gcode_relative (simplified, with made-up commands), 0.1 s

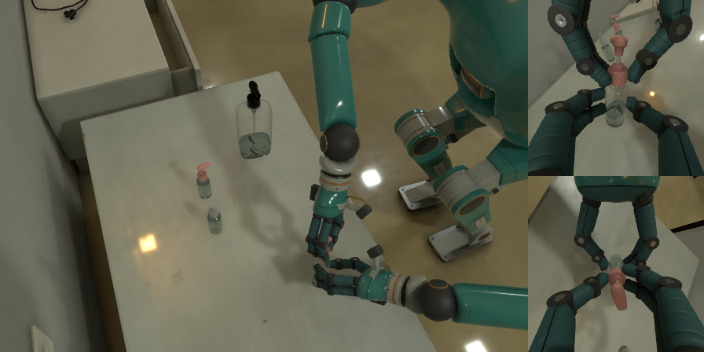R 606 204 545, 23 44 -87, 78 45 44, 16, tips 0 -18 145, 12 16 147, -12 16 146. L 612 232 509, 57 -70 -43, -81 -41 -41, 23, tips 0 21 145, 12 -20 146, -12 -19 146. Camera 886 600 1455, -20 -55 -81, -94 35 0

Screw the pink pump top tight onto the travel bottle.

T1 G91 G1 X-0.3 Y0.7 Z-0.2 A2.4 B5.6 C-10.5 S0.0
T1 M100 (thumb) 0.0 5.6 -3.0
T1 M100 (index) 0.0 -3.8 -1.7
T1 M100 (middle) 0.0 -3.9 -2.1
T2 G91 G1 X0.0 Y0.0 Z0.0 A0.0 B0.0 C0.0 S8.6
